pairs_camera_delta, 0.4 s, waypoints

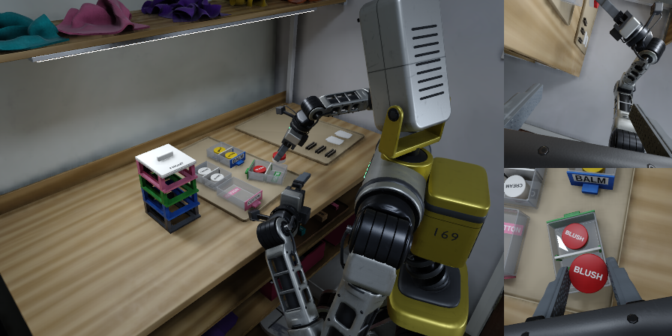R 96 -49 1295, -46 67 59, 30 -51 81, 46. L 136 76 998, 42 -32 85, 8 -92 -39, 110. Base. Camera 738, 1 -85 -53

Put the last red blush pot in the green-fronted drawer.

R: position x=-8 y=+8 z=-13 rotation rx=-0.3 ry=+0.3 rz=-0.2 grip=-2 | L: position x=+0 y=+0 z=+0 rotation rx=+0.0 ry=+0.1 rz=+0.0 | base forward=+0 left=+0 turn_left=+0.0
